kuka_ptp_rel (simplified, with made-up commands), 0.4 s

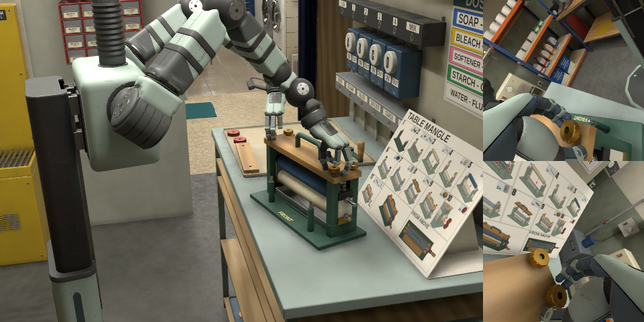R joints 139 -10 14 104 41 -20 58, 525 -216 1060, -1 -1 -100, 50 -87 0, 36, tips 12 15 104, 20 64 105, 5 64 105, -8 34 55. L joints 126 13 18 84 -24 -57 -96, 488 83 1059, 1 -4 -100, 48 88 -3, 36, tips 13 -16 104, 20 -64 105, 6 -64 105, -9 -34 55. Torso joints 816. Base. Camera -105 -1349 1605, 30 88 -38, 94 -34 -3

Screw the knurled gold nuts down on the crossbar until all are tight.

R: PTP_REL {A1 5.73, A2 14.59, A3 -7.64, A4 11.49, A5 -25.06, A6 24.73, A7 -48.26}
R: GRIP(37.0)
L: PTP_REL {A1 9.85, A2 6.32, A3 1.92, A4 22.22, A5 15.34, A6 37.58, A7 26.45}
L: GRIP(35.7)
